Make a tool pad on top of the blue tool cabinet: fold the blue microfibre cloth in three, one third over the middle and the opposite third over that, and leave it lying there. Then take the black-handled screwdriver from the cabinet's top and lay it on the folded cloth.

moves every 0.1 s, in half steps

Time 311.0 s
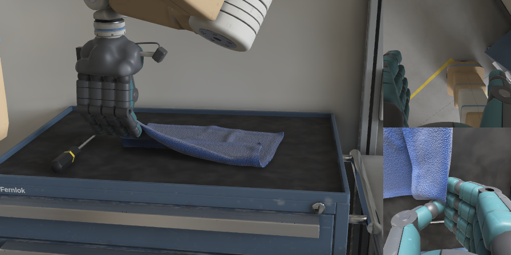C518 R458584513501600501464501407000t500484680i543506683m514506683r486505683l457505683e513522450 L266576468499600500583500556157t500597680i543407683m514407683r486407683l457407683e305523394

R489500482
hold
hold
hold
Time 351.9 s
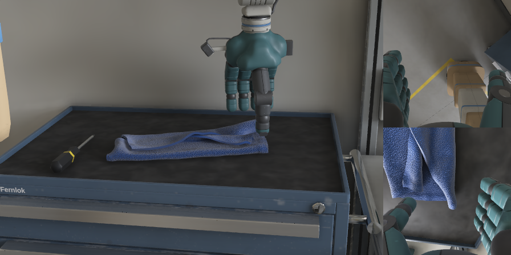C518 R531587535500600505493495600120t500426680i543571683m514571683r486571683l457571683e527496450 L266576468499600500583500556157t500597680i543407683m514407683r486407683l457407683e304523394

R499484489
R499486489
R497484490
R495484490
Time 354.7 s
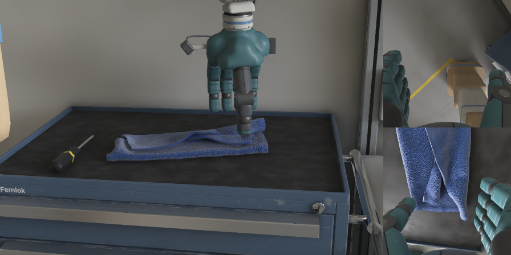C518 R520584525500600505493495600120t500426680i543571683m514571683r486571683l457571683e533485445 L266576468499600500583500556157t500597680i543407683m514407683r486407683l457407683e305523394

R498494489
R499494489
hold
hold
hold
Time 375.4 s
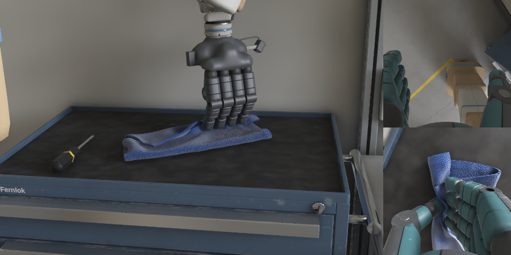C518 R513591543503600494541494409000t500483681i543507684m514507684r486507684l457507684e509510464 L266576468499600500583500556157t500597680i543407683m514407683r486407683l457407683e305523394

R499504496
R502504494504498501500
R498492495500500500500
hold
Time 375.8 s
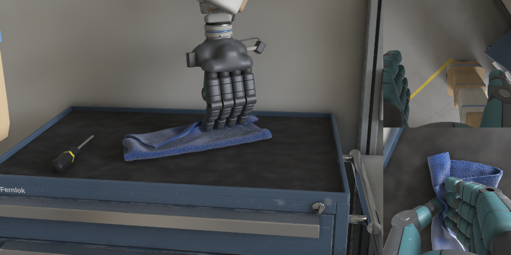C518 R513591543503600495541494409000t500483681i543507684m514507684r486507684l457506684e510510464 L266576468499600500583500556157t500597680i543407683m514407683r486407683l457407683e305523394

R499494496
hold
hold
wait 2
R505496480502498501500
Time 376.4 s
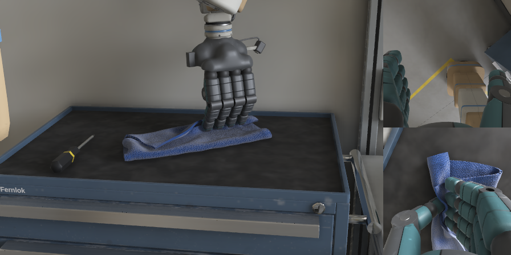C518 R513591543503600495541494409000t500483681i543507684m514507684r486507684l457506684e509510464 L266576468499600500583500556157t500597680i543407683m514407683r486407683l457407683e305523394

R507496467
R509496461502496501500
R509494461
R509494461501496503500
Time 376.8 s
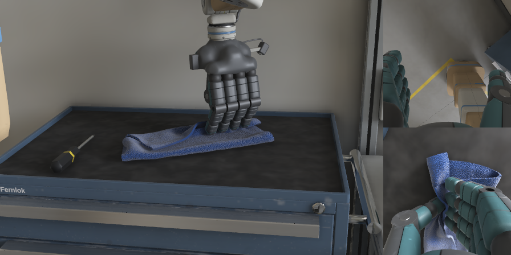C518 R515591537503600496544495410000t500483681i543507684m514507684r486507684l457506684e517507457 L266576468500600500583500556157t500597680i543407683m514407683r486407683l457407683e305523394

R507496460
R507496460502496501500
R507496460
R507494462499496502500
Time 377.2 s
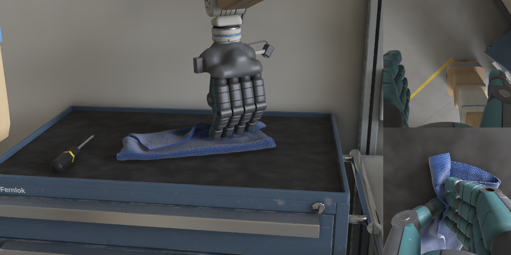C518 R517592528502600497546496411000t500483681i543506684m514507684r486507684l457506683e525502450 L266576468500600500583500556157t500597680i543407683m514407683r486407683l457407683e305523394

R508494465499496502500
R507496467
R506496470502498501500
R503496480
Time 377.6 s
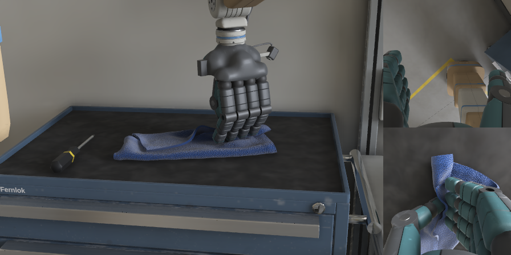C518 R518592522502600498548497412000t500483681i543506684m514506684r486507684l457506683e530497445 L266576468500600500583500556157t500597680i543407683m514407683r486407683l457407683e305523394

hold
hold
hold
hold
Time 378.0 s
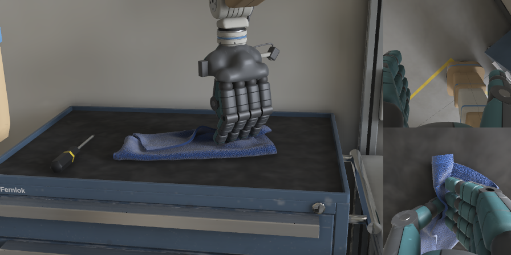C518 R518592521501600498548497412000t500483681i543506684m514506684r486506684l457506683e530496445 L266576468499600500583500556157t500597680i543407683m514407683r486407683l457407683e305523394

hold
R502496494
hold
R501496496
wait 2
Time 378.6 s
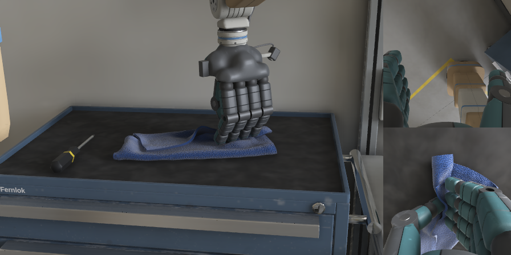C518 R518592521501600498548497412000t500483681i543506684m514506684r486506684l457506683e530496445 L266576468499600500583500556157t500597680i543407683m514407683r486407683l457407683e305523394

R499496497t500530484i500488494m500488494r500488494l500488494
R497496501t500517490i500499497m500499497r500499497l500499497
R497496503t500492498i500519500m500519500r500519500l500519500
R495496502t500474500i500527500m500527500r500527500l500527500
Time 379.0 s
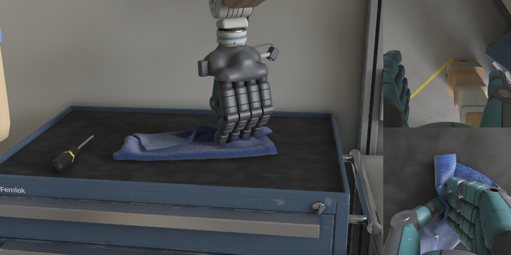C518 R518592522501600497548497412006t500483679i543515683m514515683r486515683l457515683e529497445 L266576468499600500583500556157t500597680i543407683m514407683r486407683l457407683e305523394

R496496501t500469501m500525501r500525501
R497494501500500500500i500519500m500521500r500521500l500519500
R497494501t500486500i500512500l500512500
R497496501t500494500
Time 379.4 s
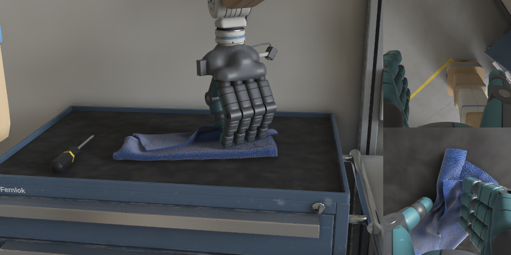C518 R517592523501600497548497413056t500457680i543539684m514539684r486539684l457539684e529498446 L266576468499600500583500556157t500597680i543407683m514407683r486407683l457407683e305523394

R497496501
R496494501
R496494501
R497496501
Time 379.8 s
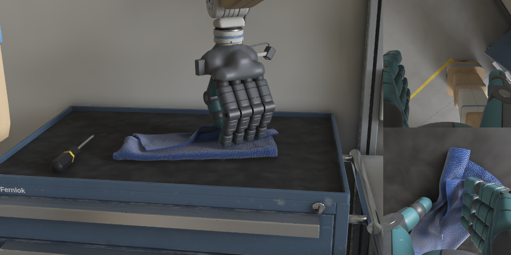C518 R517592524501600497548497413059t500456680i543541683m514541683r486541683l457541683e528499447 L266576468499600500583500556157t500597680i543407683m514407683r486407683l457407683e305523394

R497496501
R497494501
R497494501
R497496501
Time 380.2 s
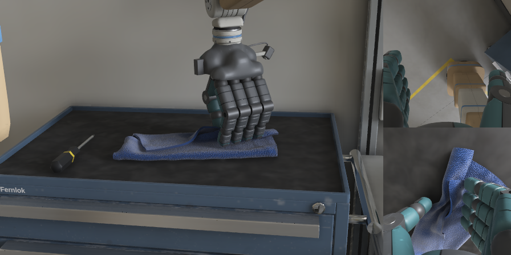C518 R516592526501600497548497413059t500456680i543541683m514541683r486541683l457541683e527500448 L266576468499600500583500556157t500597680i543407683m514407683r486407683l457407683e305523394

R497496501
R496494501
R496494501
R496496501
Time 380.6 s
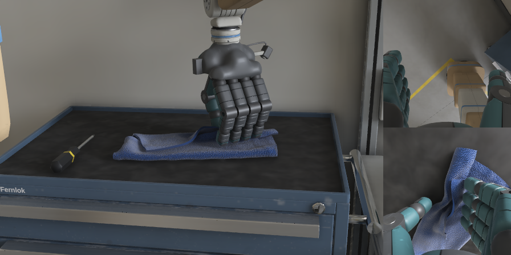C518 R515592527501600497548497413059t500456680i543541683m514541683r486541683l457541683e526501449 L266576468499600500583500556157t500597680i543407683m514407683r486407683l457407683e305523394

R497496501
R497496501
hold
hold
hold
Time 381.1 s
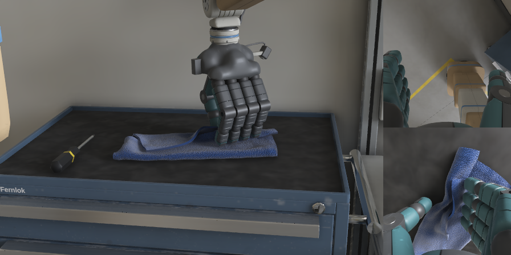C518 R515592528501600497548497413059t500456680i543541683m514541683r486541683l457541683e525502449 L266576468499600500583500556157t500597680i543407683m514407683r486407683l457407683e305523394

R499472496
R499452497500496500500
R499446496500482500500
R496452492500468500500
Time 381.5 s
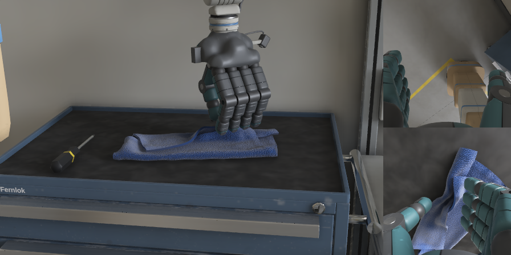C518 R515585528502600497554497416059t500456680i543541683m514541683r486541683l457541683e528495449 L266576468500600500583500556157t500597680i543407683m514407683r486407683l457407683e305523394

R494460492500450500500
R493470491500436500500
R493476491500430500500
R493478489500428500500
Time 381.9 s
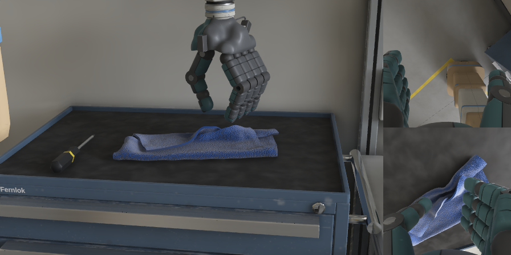C518 R513579527503600498585497448059t500456680i543541683m514541683r486541683l457541683e530488449 L266576468499600500583500556157t500597680i543407683m514407683r486407683l457407683e305523394

R493480489499428502500
R493482489499428502500
R491484489499428502500
R493484491500428500500
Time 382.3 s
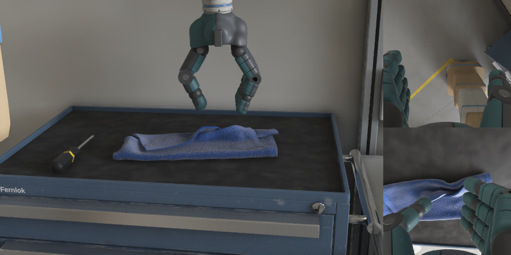C518 R511576525502600500600498501059t500456680i543541683m514541683r486541683l457541683e531482449 L266576468499600500583500556157t500597680i543407683m514407683r486407683l457407683e305523394

R491486489500428500500
R493486489500428500500
R493486489500428500500
R493486489499430502500
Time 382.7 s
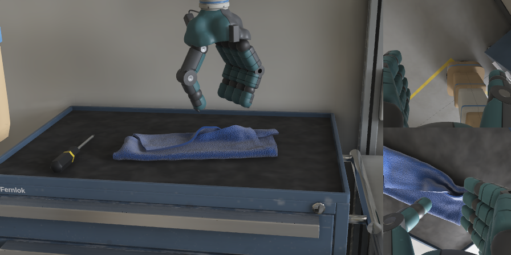C518 R510574524502600501588498548059t500456680i543541683m514541683r486541683l457541683e531477448 L266576468499600500583500556157t500597680i543407683m514407683r486407683l457407683e305523394

R494484487498428499500
R494484487498428499500
R493486489498432499500
R493488489500440500500
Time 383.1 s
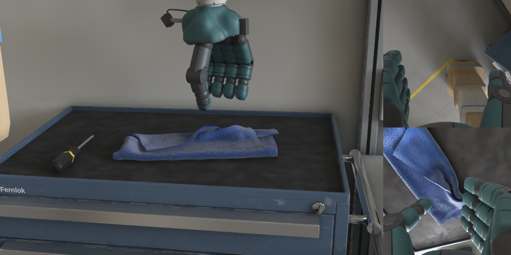C518 R508572523501600500544499590059t500456680i543541683m514541683r486541683l457541683e531473449 L266576468499600500583500556157t500597680i543407683m514407683r486407683l457407683e305523394

R495488490500452500500
R499488491500466500500
R499492491500484500500
R500492494500496500500
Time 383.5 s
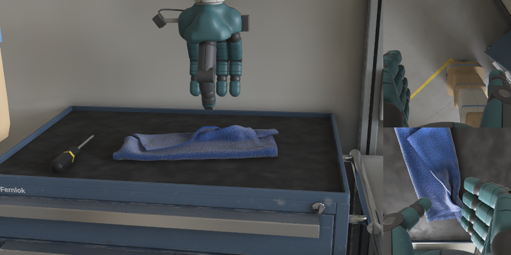C518 R507571522500600501519499598059t500456680i543541683m514541683r486541683l457541683e531470449 L266576468499600500583500556157t500597680i543407683m514407683r486407683l457407683e305523394

hold
hold
hold
hold
R501492492500500500500
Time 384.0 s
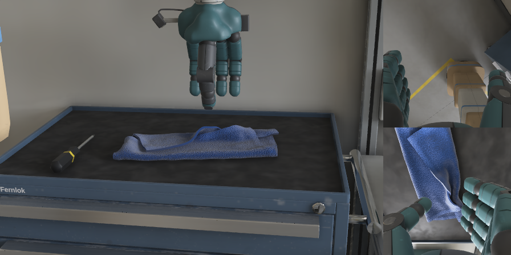C518 R507571522500600500519500598059t500456680i543541683m514541683r486541683l457541683e531470449 L266576468499600500583500556157t500597680i543407683m514407683r486407683l457407683e305523394

hold
hold
hold
R505494493500484500500t500505500i500495500m500495500r500495500l500495500
R506496494500464500500
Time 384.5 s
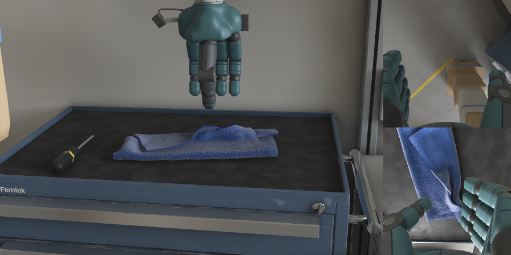C518 R507571522500600500517500598059t500456680i543541683m514541683r486541683l457541683e531470449 L266576468499600500583500556157t500597680i543407683m514407683r486407683l457407683e305523394

R508498494500452500500i500495500m500495500r500495500l500495500
R508498494500444500500t500505500i500495500m500495500r500495500l500495500
R510498495501434498500t500505500i500495500m500495500r500495500l500495500
R510498495501430498500t500505500
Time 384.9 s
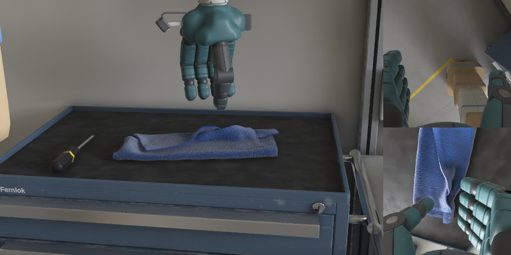C518 R509572522500600500471500596047t500461680i543534683m514534683r486534683l457534683e531471449 L266576468499600500583500556157t500597680i543407683m514407683r486407683l457407683e305523394

R510498495500428500500i500499500m500499500r500499500l500499500
R510498497500428500500t500512497i500495499m500495499r500495499l500495499
R511498498501428498500t500502500i500499500m500499500r500499500l500499500
R512498496501426498500t500509498i500495499m500495499r500495499l500495499
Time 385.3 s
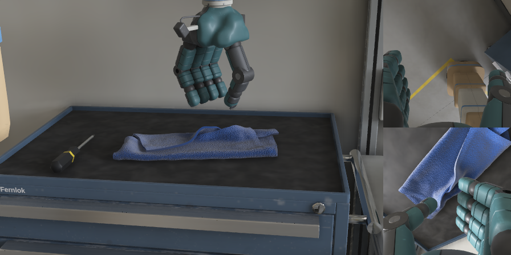C518 R510573523500600500430500571038t500467680i543531683m514531683r486531683l457531683e531473448 L266576468499600500583500556157t500597680i543407683m514407683r486407683l457407683e305523394

R510498495501426498500t500497501i500501500m500501500r500501500l500501500
R510498497500428500500
R510498497498428499500
R510500497501428498500
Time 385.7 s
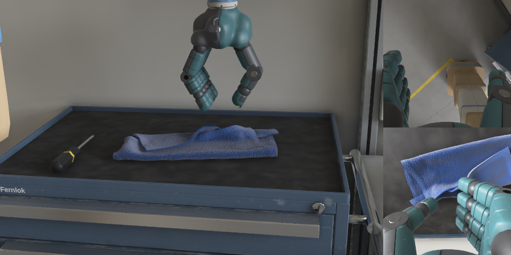C518 R513574523499600500403499523037t500468680i543530683m514530683r486530683l457530683e532475448 L266576468499600500583500556157t500597680i543407683m514407683r486407683l457407683e305523394

R512500496501428498500
R512498496501426498500
R510498495501426498500
R510500495501428498500
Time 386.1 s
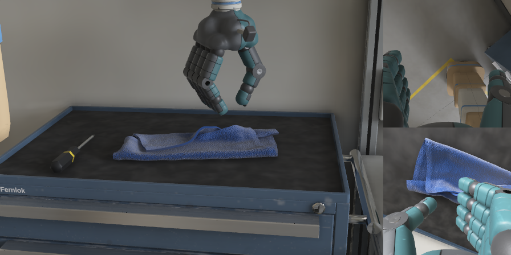C518 R515575524500600500408500461039t500466680i543531683m514531683r486531683l457531683e532476448 L266576468499600500583500556157t500597680i543407683m514407683r486407683l457407683e305523394

R510500497498428499500
R510500497498428499500
R510500497500428500500
R510498497501428498500
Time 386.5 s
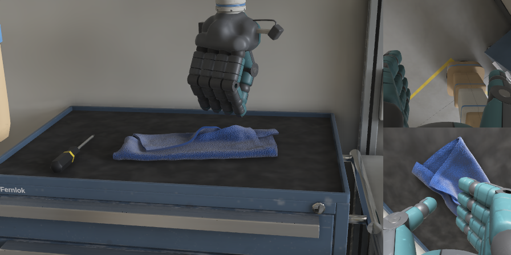C518 R517576524499600499443499418039t500466680i543531683m514531683r486531683l457531683e532479448 L266576468499600500583500556157t500597680i543407683m514407683r486407683l457407683e305523394

R508498496501434498500
R508498496500444500500
R508498496500454500500
R506496496503464499500
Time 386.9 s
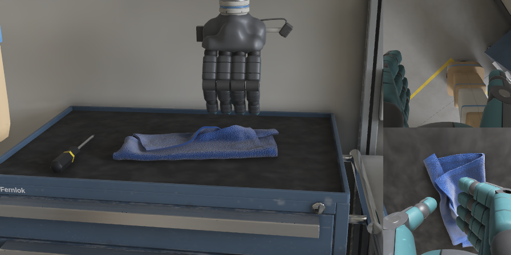C518 R519577525500600499480499402039t500466680i543531683m514531683r486531683l457531683e532480447 L266576468499600500583500556157t500597680i543407683m514407683r486407683l457407683e305523394

R503496497503480499500
R502494494500494500500
R500494494
hold
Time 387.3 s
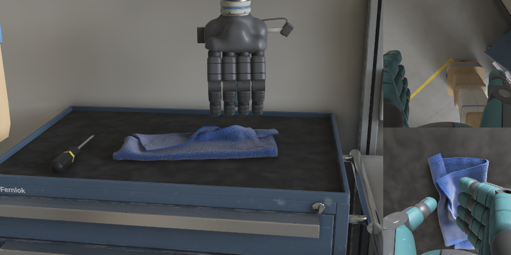C518 R519577525500600500493500400039t500466680i543531683m514531683r486531683l457531683e532480447 L266576468499600500583500556157t500597680i543407683m514407683r486407683l457407683e305523394

hold
hold
R505514493498492499500t500498500i500502500m500502500r500502500l500502500
R507534492494486498500
R506542489494486500500t500498500
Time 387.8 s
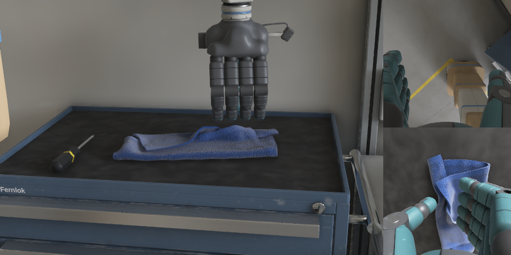C518 R520581524500600498498498400041t500465680i543532683m514532683r486532683l457532683e531487447 L266576468499600500583500556157t500597680i543407683m514407683r486407683l457407683e305523394

R505538491496488501500
R503532492498494499500
R498522493
R498508495501500496500
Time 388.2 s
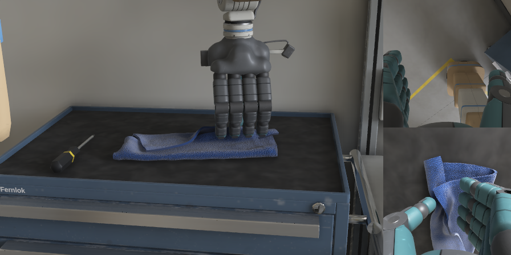C518 R521589524500600495504495400043t500464680i543533683m514533683r486533683l457533683e529496447 L266576468499600500583500556157t500597680i543407683m514407683r486407683l457407683e305523394

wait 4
R501496496
R501496496
R501496496
hold
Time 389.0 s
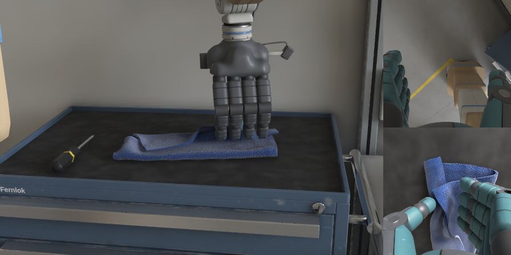C518 R521590524501600495504495400043t500464680i543533683m514533683r486533683l457533683e528497447 L266576468499600500583500556157t500597680i543407683m514407683r486407683l457407683e305523394

hold
R498498493t500503500i500498500m500498500r500498500l500498500
R497498490t500508500i500493500m500493500r500493500l500493500
R497498490t500501500i500501500m500501500r500501500l500501500
R497496490t500508498i500498500m500498500r500498500l500498500
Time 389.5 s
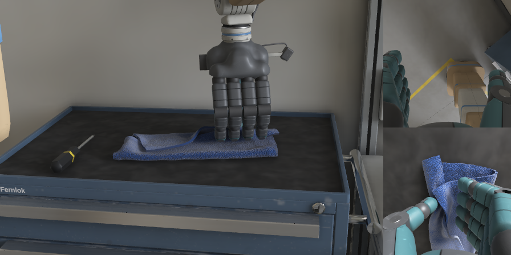C518 R521590523501600495504495400035t500468680i543529683m514529683r486529683l457529683e529497447 L266576468499600500583500556157t500597680i543407683m514407683r486407683l457407683e305523394

R497496490t500502500i500499500m500499500r500499500l500499500
R499496491t500504500i500496500m500496500r500496500l500496500
R501494492t500503501i500496501m500496501r500496501l500496501
R501494492t500504501i500496501m500496501r500496501l500496501
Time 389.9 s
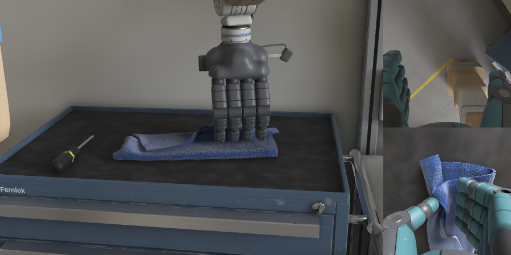C518 R520591522501600496504495400031t500471680i543527683m514527683r486527683l457527683e529496446 L266576468499600500583500556157t500597680i543407683m514407683r486407683l457407683e305523394

R501496492i500496500m500496500r500496500l500496500
Rt500507498i500497499m500497499r500497499l500497499
Rt500517494i500492498m500492498r500492498l500492498
R499494496t500504499i500498500m500498500r500498500l500498500
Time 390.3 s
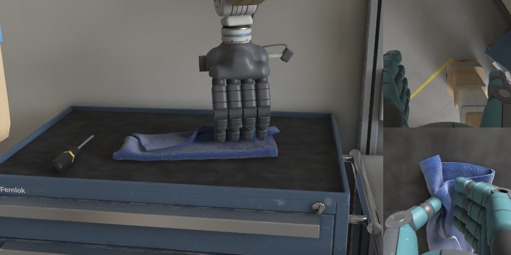C518 R520591522501600496504495400020t500477679i543523683m514523683r486523683l457523683e530496446 L266576468499600500583500556157t500597680i543407683m514407683r486407683l457407683e305523394

Rt500508497i500496499m500496499r500496499l500496499
Rt500493503i500502501m500502501r500502501l500502501
hold
hold
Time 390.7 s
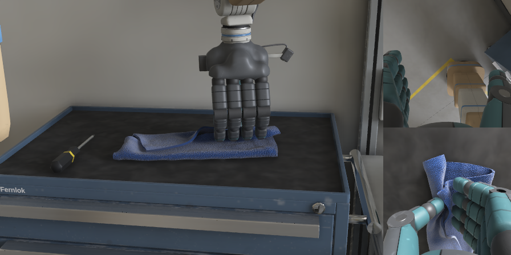C518 R520591522501600495504495400017t500479679i543521683m514521683r486521683l457521683e530496446 L266576468499600500583500556157t500597680i543407683m514407683r486407683l457407683e305523394

Rt500496501
hold
hold
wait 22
R499490496t500504500i500496500m500496500r500496500l500496500
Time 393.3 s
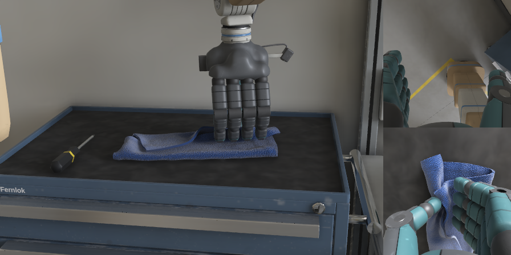C518 R520591522501600495504495400021t500475680i543522683m514522683r486522683l457522683e530496446 L266576468499600500583500556157t500597680i543407683m514407683r486407683l457407683e305523394

R498486493t500505500i500495500m500495500r500495500l500495500
R499486491i500495500m500495500r500495500l500495500
R501488492t500505500i500495500m500495500r500495500l500495500
R501488492t500505500i500495500m500495500r500495500l500495500
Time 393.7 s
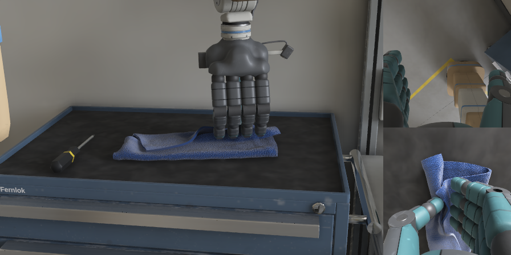C518 R520589521501600495504495400011t500480680i543516683m514516683r486516683l457516683e530493446 L266576468499600500583500556157t500597680i543407683m514407683r486407683l457407683e305523394

R501492492t500505500i500495500m500495500r500495500l500495500
R501494492t500505500i500495500m500495500r500495500l500495500
R499494491t500505500i500495500m500495500r500495500l500495500
Rt500505500i500495500m500495500r500495500l500495500
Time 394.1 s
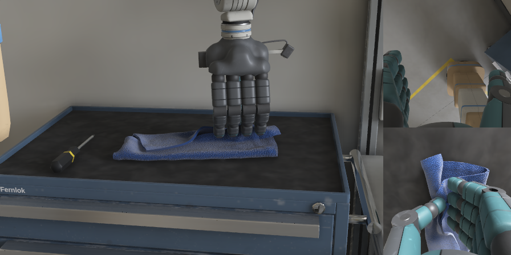C518 R520588520501600495504495400000t500484680i543510684m514510684r486510684l457510684e531492445 L266576468499600500583500556157t500597680i543407683m514407683r486407683l457407683e305523394

Rt500505500i500495500m500495500r500495500l500495500
Rt500505500i500495500m500495500r500495500l500495500
Rt500501500i500494500m500499500r500494500l500494500
Rt500513494i500494497m500494497r500494497l500494497
Rt500525488i500489495m500489495r500489495l500489495
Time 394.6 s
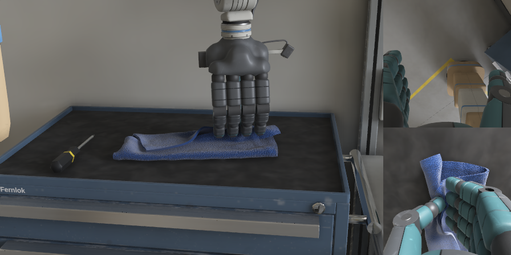C518 R520588520501600495504495400000t500484682i543508685m514508685r486508685l457508685e531492445 L266576468499600500583500556157t500597680i543407683m514407683r486407683l457407683e305523394

Rt500533482i500486493m500486493r500486493l500486493
hold
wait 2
R506488489502504501500
R510480484502508501500
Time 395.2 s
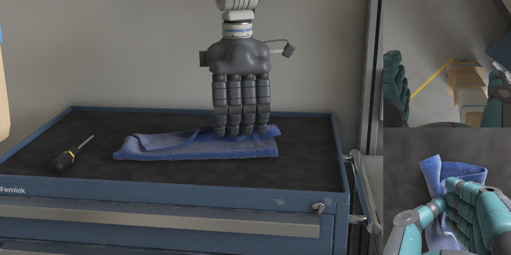C518 R521587519501600496501496400000t500486681i543507684m514507684r486507684l457507684e532490445 L266576468500600500583500556157t500597680i543407683m514407683r486407683l457407683e305523394

R512476483502510501500
R512476483501510503500
R512478483501508503500
R509480486502508501500
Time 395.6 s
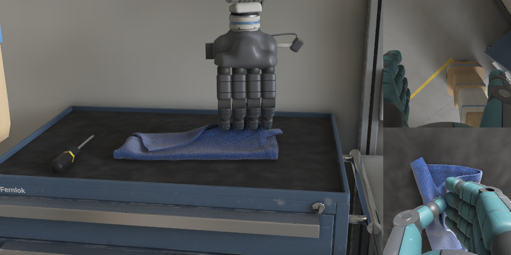C518 R523584516500600496495496400000t500486681i543507684m514507684r486507684l457507684e534481444 L266576468500600500583500556157t500597680i543407683m514407683r486407683l457407683e305523394

R503486491
hold
hold
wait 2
R500494494
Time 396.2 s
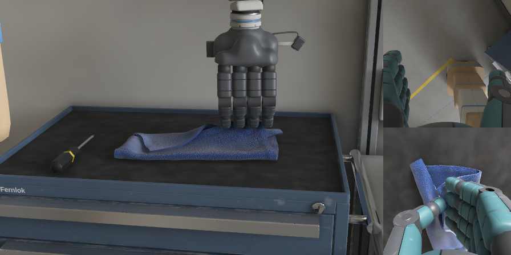C518 R524583516500600497493497400000t500486681i543507684m514507684r486507684l457507684e534478444 L266576468499600500583500556157t500597680i543407683m514407683r486407683l457407683e305523394

hold
hold
R500494494
R504494482502504501500
R506494470502508501500
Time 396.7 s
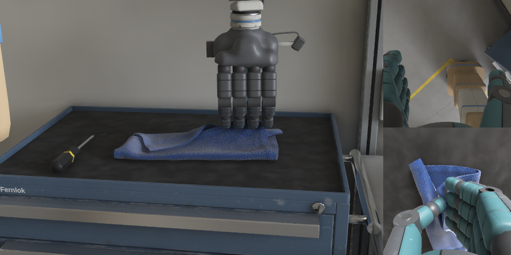C518 R524583515499600497492497400000t500486681i543507684m514507684r486507684l457507684e534476443 L266576468499600500583500556157t500597680i543407683m514407683r486407683l457407683e305523394

R506492464500510500500
R504492463500512500500
R504492465498512499500
R505492468496510499500
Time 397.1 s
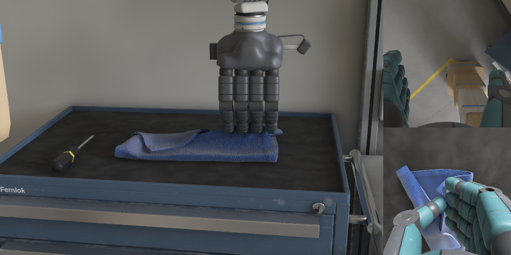C518 R525583508500600497483497401000t500486681i543507684m514507684r486507684l457507684e534466444 L266576468499600500583500556157t500597680i543407683m514407683r486407683l457407683e304523394

R505492472494508500500
R505492474494506500500
R504492476494506500500
R504492476492506499500
